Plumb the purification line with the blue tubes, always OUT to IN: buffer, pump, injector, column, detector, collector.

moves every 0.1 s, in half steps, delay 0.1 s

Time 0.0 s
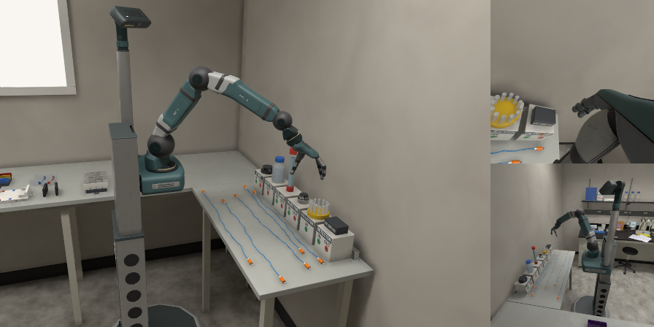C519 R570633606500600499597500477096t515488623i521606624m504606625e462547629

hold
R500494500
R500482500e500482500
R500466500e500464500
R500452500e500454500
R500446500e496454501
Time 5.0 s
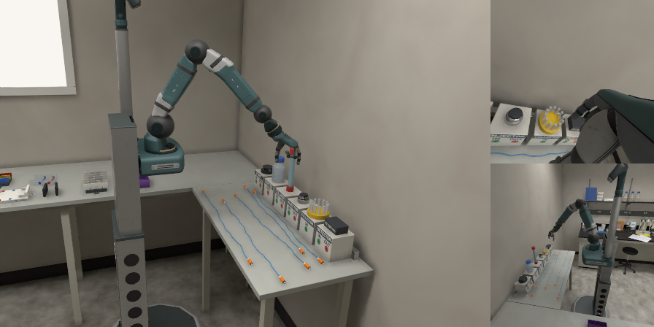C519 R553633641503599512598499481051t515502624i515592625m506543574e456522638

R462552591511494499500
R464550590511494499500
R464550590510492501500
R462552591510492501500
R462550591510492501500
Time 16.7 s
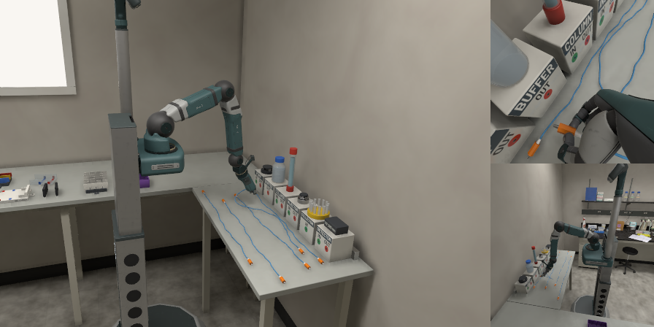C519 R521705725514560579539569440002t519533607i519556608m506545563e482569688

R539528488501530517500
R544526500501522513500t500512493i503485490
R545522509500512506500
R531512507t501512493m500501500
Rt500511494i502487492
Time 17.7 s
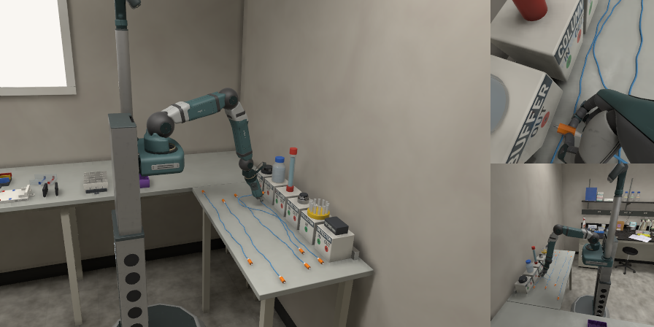C519 R531711725522562576521573435002t518533607i520556608m506545563e485576687

R516504501496502505500
R515502504
R513500504
R510500503
R506500502
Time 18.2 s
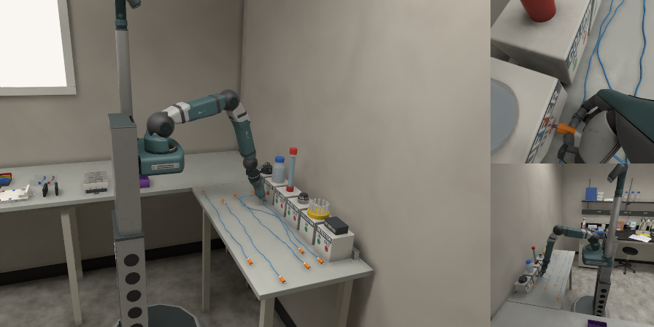C519 R535712726521564574518572433002t518533607i520556608m506545563e486578686

Rt501512493i502485490
Rt502515491i503483488
Rt502517489i503481486
R503498503t503521486i505479483
R505496504505504497500t503523485i505477482
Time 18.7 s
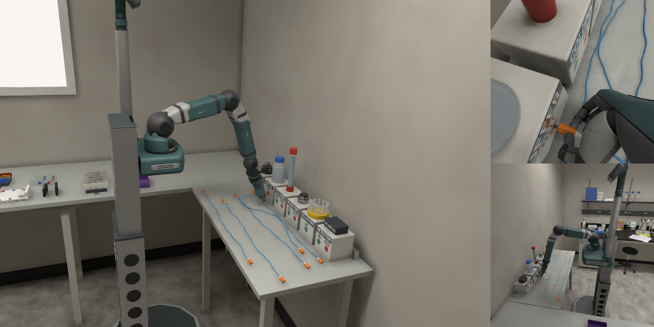C519 R535712726521564574518572433002t518534607i519555607m506545563e486578686

R507494506510510493500t504524483i506476481
R510494507513512491500t504524484
R512494508513514491500
R518492509510510493500
R525490513
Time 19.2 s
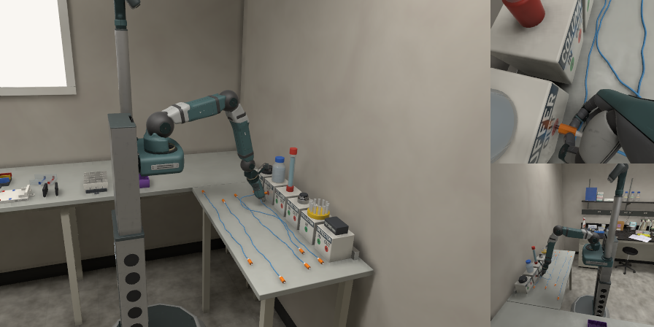C519 R536711726531556577516576438002t518534607i519556608m506545563e486578687

R529488515
R531488517
Rt505523484
R523492513t505524483i507473479
hold
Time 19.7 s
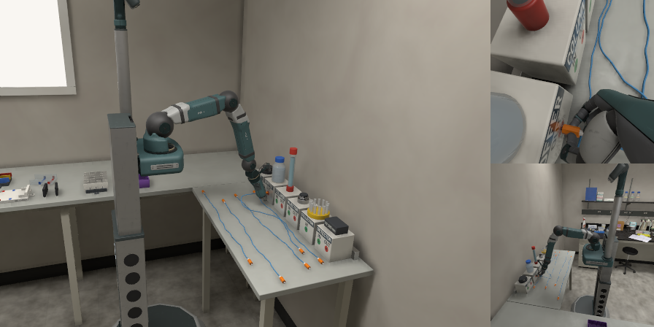C519 R538710727532555577516577438001t516535605i518557609m506546562e486579687

R523490513
R523490515
R520492516
R511496512
R503500503
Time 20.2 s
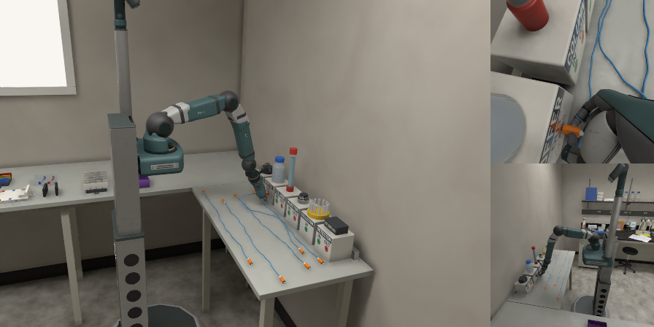C519 R538710727532555577516577438001t515536605i518557609m506546562e486579687

R500502500
R496502499
hold
hold
hold
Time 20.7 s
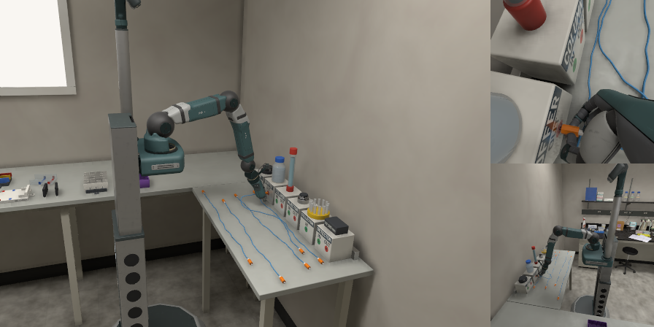C519 R538711727533554577517577439001t516535606i518556609m506546563e486579687

R501500502
R503500503t505524484i506474480
Rt504517489i505481486m500499503
R503500503t502503497i501498495m500499506
Rt501493502i499510499m500499509
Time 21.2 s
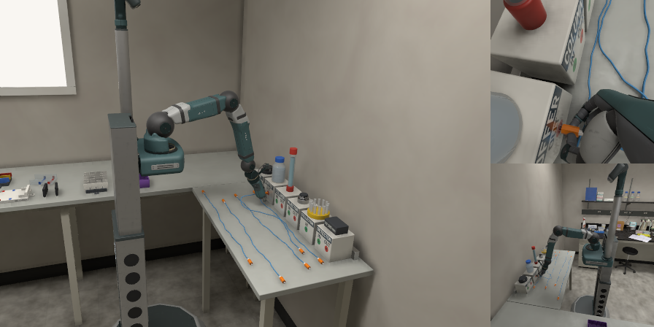C519 R538711727532554577517577439001t516535606i518557608m506545565e486579687

Rt501491500i499512499m500499506
Rt502489501i499511500m500500504
Rt500495500i499505500m500500504
R498500501i500501500
R496500499t500501500i500499500
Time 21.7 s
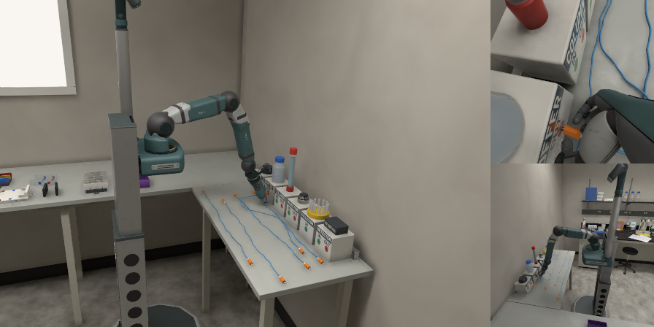C519 R538711727532554577517577439017t517525606i517569607m506544574e486579687

R491494487496494501500
R486486477492486500500i500499500
R482482474490484499500
R482484476491486502500
R489490487494492500500
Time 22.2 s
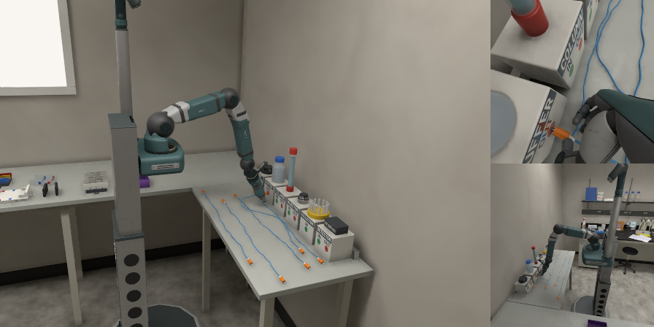C519 R534708722525560576523573436015t517526606i517568607m506544574e486574685

hold
hold
hold
hold
R507508510500500500500
R513516520500498500500
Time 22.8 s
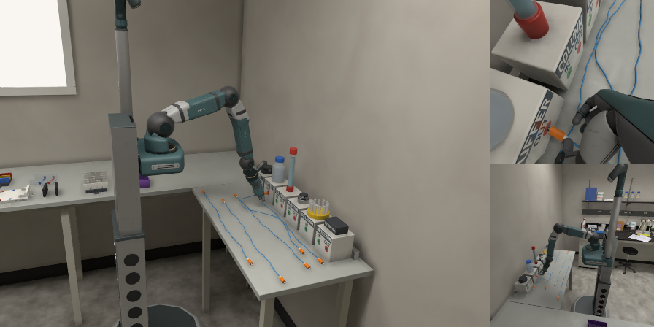C519 R534708723524560576524572435015t517526606i517568607m506544574e486574685

R512518524
R508516523500498500500
R504510514500498500500
hold
hold
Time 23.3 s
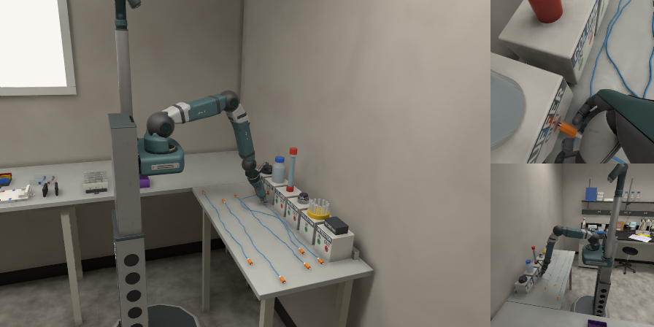C519 R536712727522560577525572436015t517526606i517568607m506544574e486578687

Rt500504500i500495500
hold
Rt500504500
Ri500495500
Rt500502500
Rt500502500i500495500
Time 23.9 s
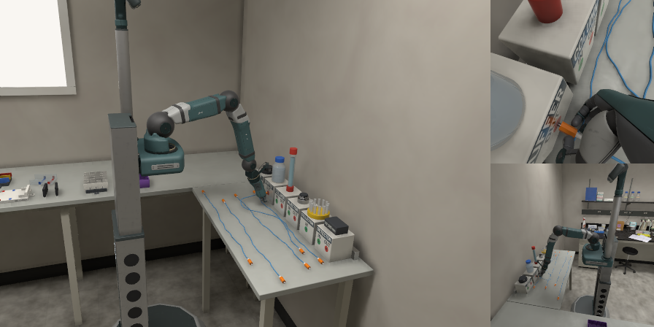C519 R536711727522560577525572436008t517530607i518563608m506544574e486578687

Rt500503500i500495500
Rt500503500i500495500
Rt500499500i500499500
Rt501509495i502491494m500500498
Rt503519488i504483487m500500497
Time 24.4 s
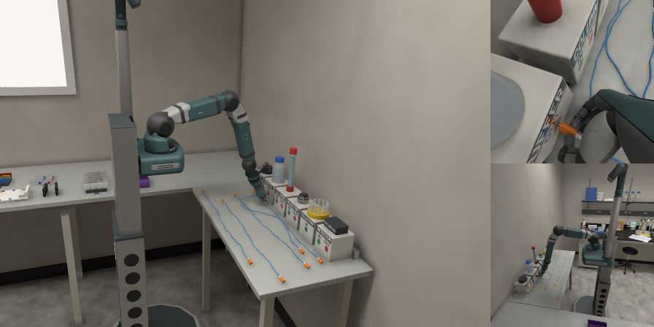C519 R536711727522560577525572436004t517532607i518558608m506544574e486578687

Rt503525484i505478483m500500497
Rt503523485m500500497
Rt503524485i505477484m500500497
Rm500500497
Ri505477483m500500497
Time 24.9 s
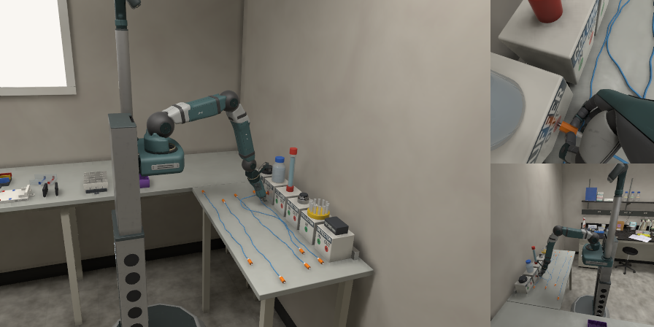C519 R536712727522560577525572436000t517535605i519557607m507544570e486578687

hold
Rt504523484m500500497
R504494499499502502500
R506490500499504502500m500500497
R508492502509512496500
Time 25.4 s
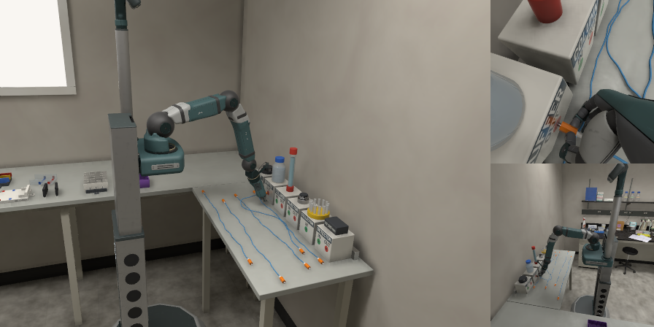C519 R536711727522561576524572435000t517536606i519557608m507544566e486578687

R512494503517518490500
R519492507515514492500i506476481m500501498
R526488512
R531486515
R533486516
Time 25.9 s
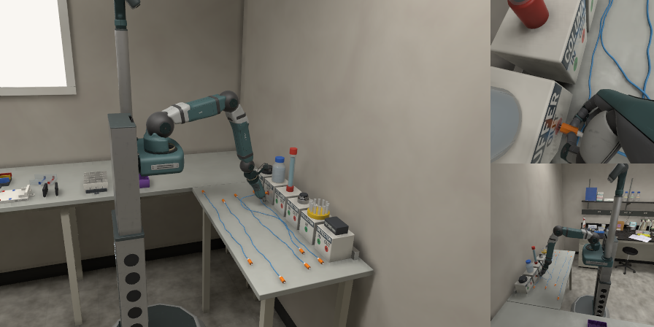C519 R537710727532554578520577439000t516536605i518558608m507545563e486579687

R531486517
R524488517
R521488512
R524490509
R524488509
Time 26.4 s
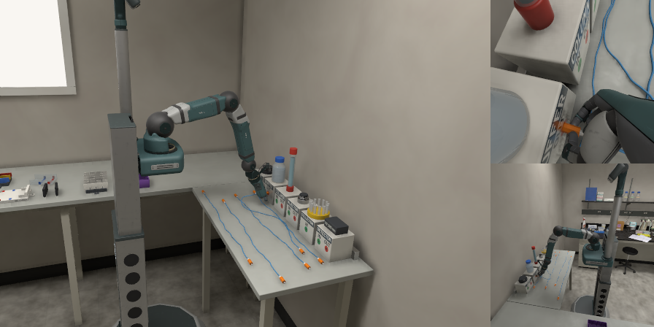C519 R539710728532554578520577439000t515537604i518559609m507545562e486579687

R524486511
R521488512
R520490512
R510494507
R500498500
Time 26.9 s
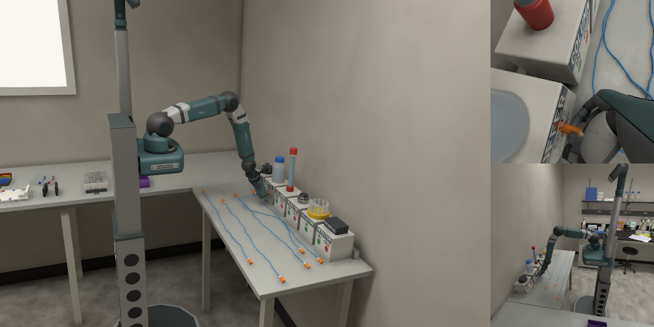C519 R539710728532554578520577439000t514537604i518559609m507545562e486579687

R497500497501498498500
R495500496
R495500496
hold
hold
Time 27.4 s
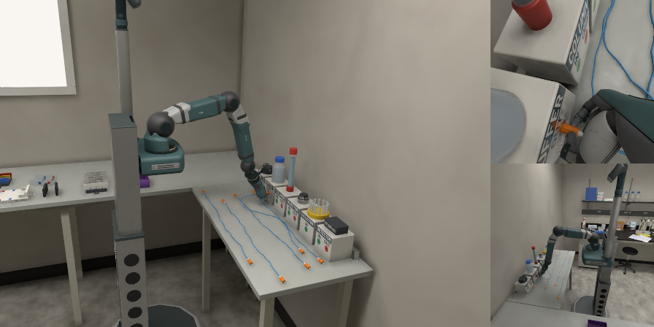C519 R538711728532553579521577439000t517536605i518558608m507545562e486579687

Rt502513493i503486492
Rt499500500i500499500
Rt500498500i500502500
Rt500496500i500504499
Rt500490499i499510498m500499503
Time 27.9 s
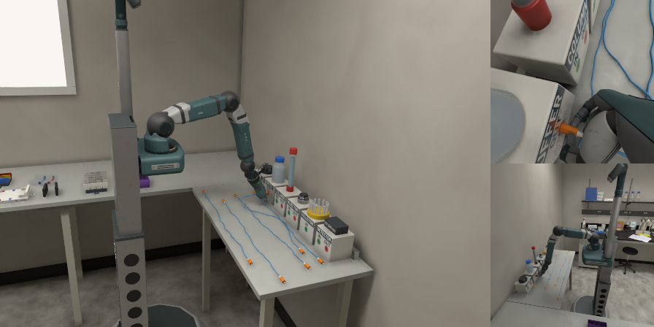C519 R538710727532553579521577439004t516534606i518560609m507545562e486579687

Rt500489500i499510498m500499506
Rt500494501i499506500
Rt501499501i500501500m500500506
Rt501502500m500500506
Rm500500505
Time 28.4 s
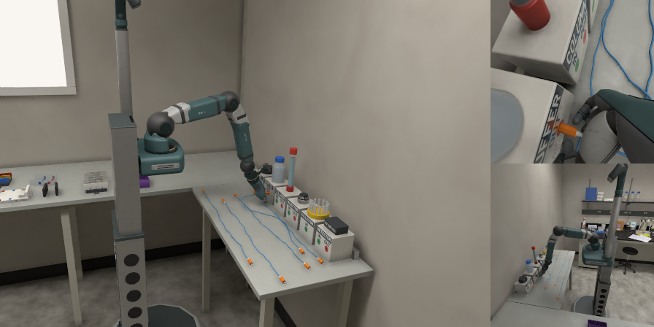C519 R538710727532553579521577439016t517525606i517569608m507544571e486579687

Rt500501500
Rm499500502
hold
R493492488m500500502
R481478463499498498500m500500502
R476464437492488491500m500500501
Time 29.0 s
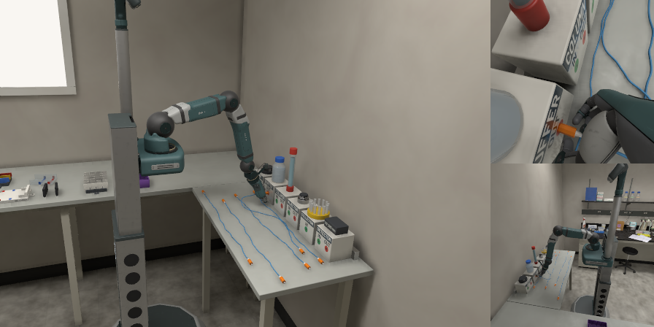C519 R537709725532553578522576439015t517526606i517569608m506544575e486576685

R480456415482472482500
R490452404476460476500m500500499
R499454400472458475500
R510460399470462475500
R519470397467464476500
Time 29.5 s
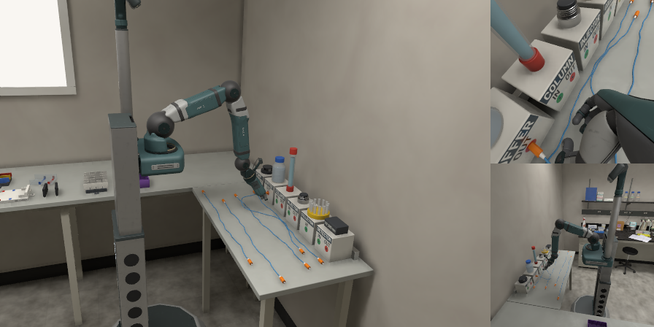C519 R533699704521562576549561437015t517526606i517569608m506544574e488565674

R527480397465464478500
R533486397462466479500
R540492397462466481500
R542496397459466482500
R541498399457464484500
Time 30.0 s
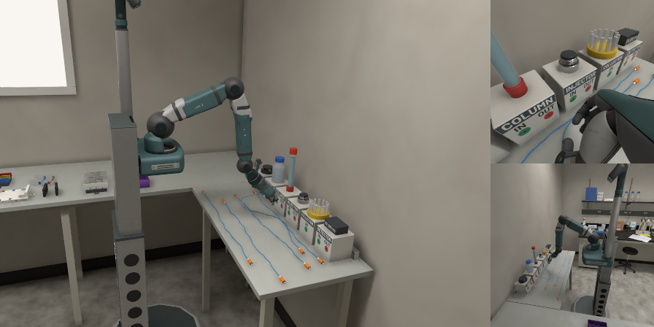C519 R541694674512582556580525445015t517526606i517569608m506544574e492559653

R541498399456464486500
R541498399454464487500
R541496399454464487500
R539498399451464490500
R539500399450464492500
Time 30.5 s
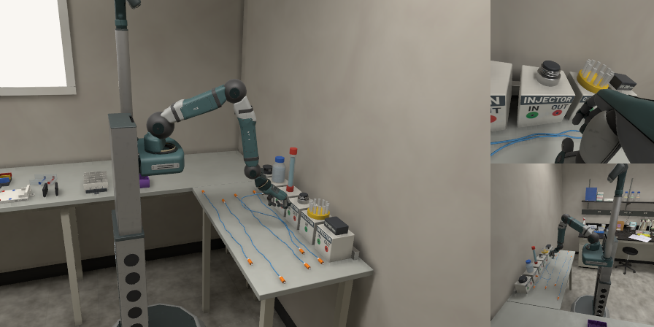C519 R552694647511597522596496471015t517526606i517569608m506544574e494560639

R540506401450464494500
R540512401448462493500
R538522403447462495500
R537532407447462497500
R535544412446462499500
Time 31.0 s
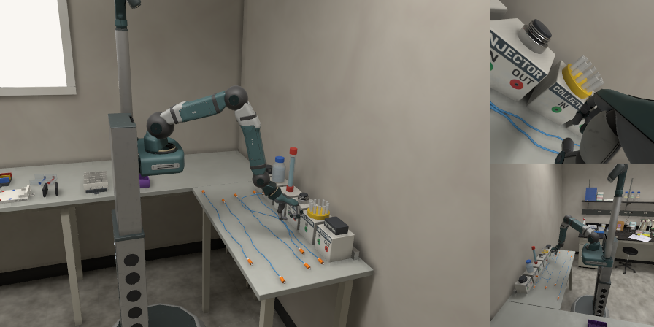C519 R563698619515597479599487510015t517526606i517569608m506544574e497569627

R533556422446462499500
R529560442452466501500
R524558467460470501500
R516542486473478501500
R507520498
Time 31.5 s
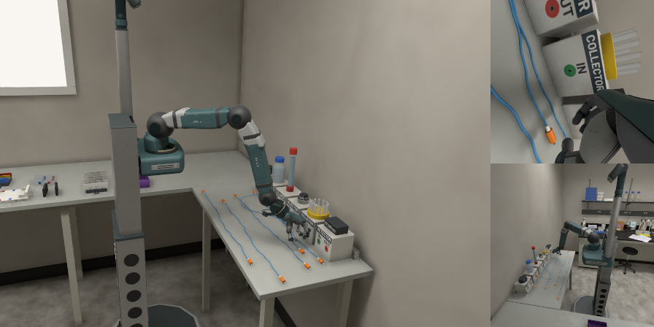C519 R571712603526581447590499543015t517526606i517569608m506544574e500586622

hold
hold
R500500500
R503510497
R507528491
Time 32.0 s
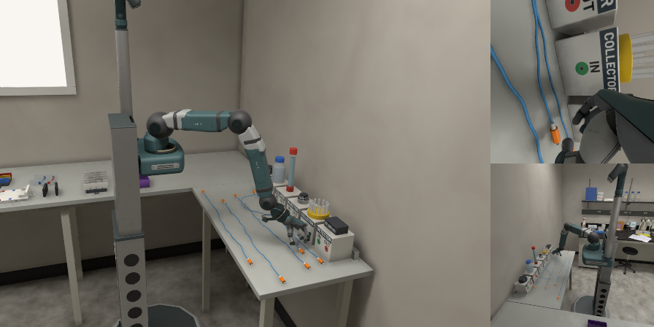C519 R572713603527580446589500545015t517526606i517569608m506544574e501588622

R507540490500502500500
R506538493
R503528497
hold
hold
